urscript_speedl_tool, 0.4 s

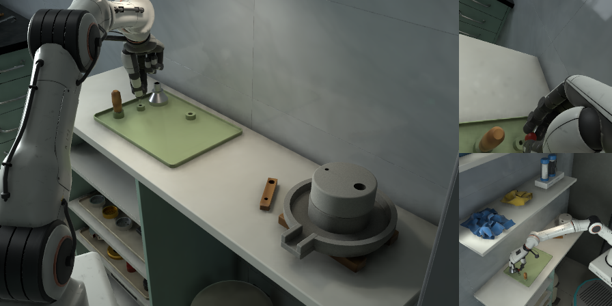R -259 659 1380, 1 100 -1, -8 1 100, 7, tips 21 51 176, 33 79 178, 8 80 178, -14 61 79, -31 59 72. Camera 728, 0 53 85, 100 0 0

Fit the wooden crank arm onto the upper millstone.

speedl(in_tool([0.000, 0.000, 0.022, 0.00, 0.00, 0.00]), a=5)
rq_move(255)
set_thumb([0.000, 0.000, 0.000])
set_index([0.000, 0.000, 0.000])
set_middle([0.000, 0.000, 0.000])
set_ring([0.000, 0.000, 0.000])
set_little([0.000, 0.000, 0.000])
